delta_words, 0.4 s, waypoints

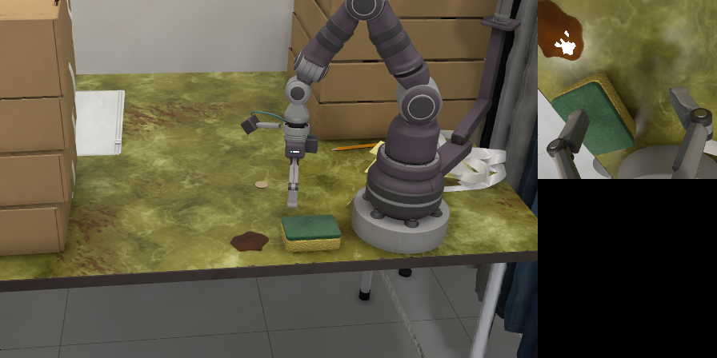R 70 659 1085, 1 99 -14, 6 14 99, 73. Camera 1470, 2 50 86, 100 -4 0

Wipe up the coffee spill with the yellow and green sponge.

R right 27 up 1 near 54 tipaway 8 ccw 12 tipleft 1 open 9
